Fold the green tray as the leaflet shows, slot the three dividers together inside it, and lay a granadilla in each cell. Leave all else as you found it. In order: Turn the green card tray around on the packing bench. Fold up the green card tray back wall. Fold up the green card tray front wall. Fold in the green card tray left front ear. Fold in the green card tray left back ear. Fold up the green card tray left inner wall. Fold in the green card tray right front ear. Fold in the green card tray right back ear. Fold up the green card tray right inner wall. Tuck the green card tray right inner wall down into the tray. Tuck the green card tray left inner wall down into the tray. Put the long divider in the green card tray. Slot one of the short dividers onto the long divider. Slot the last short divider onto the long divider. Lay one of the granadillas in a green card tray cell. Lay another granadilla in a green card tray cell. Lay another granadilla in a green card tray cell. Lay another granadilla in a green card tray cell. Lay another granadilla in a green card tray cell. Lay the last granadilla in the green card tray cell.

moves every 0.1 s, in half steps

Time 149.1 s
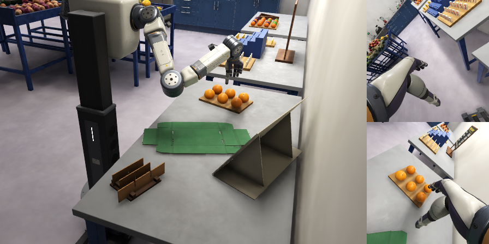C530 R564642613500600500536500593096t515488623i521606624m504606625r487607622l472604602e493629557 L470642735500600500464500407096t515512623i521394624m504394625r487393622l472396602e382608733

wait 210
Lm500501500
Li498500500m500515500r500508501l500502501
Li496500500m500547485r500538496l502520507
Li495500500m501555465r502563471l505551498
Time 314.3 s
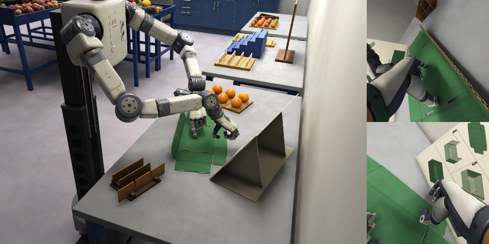C530 R552686535493600500600507500025t517519607i516574608m506543574r490540566l479539559e454634506 L524691564521598495517502599071t514513622i516398625m506456574r490460566l478461560e504615664

R502540498
R502520498
hold
hold
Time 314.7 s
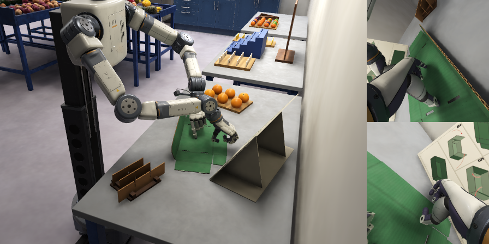C530 R552689535493600500600507500025t517519607i516574608m506543574r490540566l479539559e454635507 L524691564521598495517502599071t514513622i516398625m506456574r490460566l478461560e504615664

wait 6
R502504500
Li502510503
hold
R504504498
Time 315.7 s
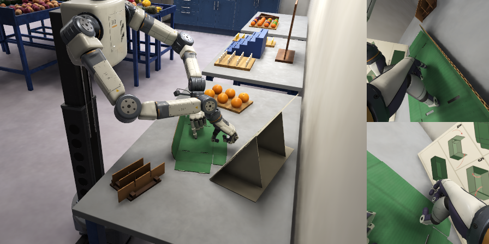C530 R552689535493600500600507500025t517519607i516574608m506543574r490540566l479539559e453635507 L524691564521598495517501599070t514513622i515399625m506456574r490460566l478461560e504615664

Li502510502
hold
Li502509502
hold
R504508500
R510522501 Li502510502
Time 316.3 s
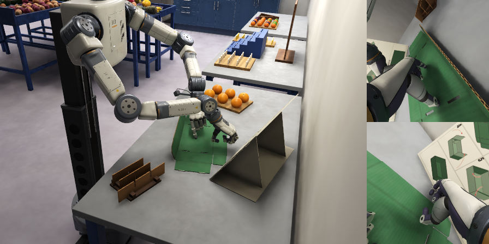C530 R552690535494600500600506500025t517519607i516574608m506543574r490540566l479539559e453635507 L524691564521598495517502599070t514513622i515399625m506456574r490460566l478461560e504615664

R514536502500498502500
R512538503
R504530500500498500500
R494518499
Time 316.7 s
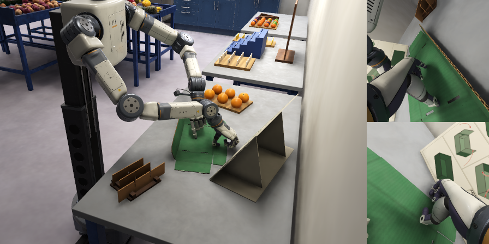C530 R554695535493600500600507501025t517519607i516574607m506543574r490540566l479539559e455636510 L524691564521598495517501599070t514513622i515398625m506456574r490460566l478461560e504615663

R486510500
R482510500
R482510500501500506500
R490506499500500518500
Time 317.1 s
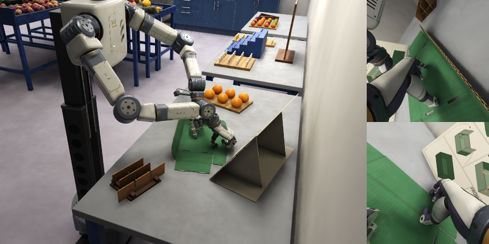C530 R551695536493600500600507501025t516519606i516576607m506543574r490540566l479539559e452637508 L524691564521598495517501599070t514513622i515398625m506456574r490460566l478461560e504615663

R496504498499500530500
R500502498498500536500
R500502498500500538500i500496501
R500500498500500538500
